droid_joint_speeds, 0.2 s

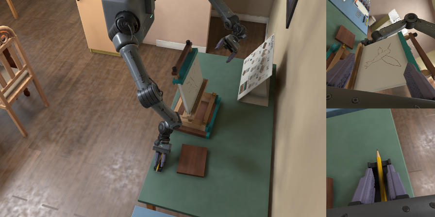R joints 54 45 -124 75 -60 -47 50, 292 -541 27, -1 -71 -71, -100 2 -1, 26. L joints 80 37 -116 73 7 69 -71, 518 70 374, -32 -93 -18, -74 13 66, 94. Torso joints 576. Base. Camera 574 -1334 1464, -20 63 -75, 96 27 -2

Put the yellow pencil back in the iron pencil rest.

[0.02, 0.01, 0.01, 0.04, -0.04, -0.01, 0.02, 0.72, 0.00, 0.00, 0.00, 0.00, 0.00, 0.00, 0.00, 0.00, 0.000, 0.000, 0.000, 0.00]
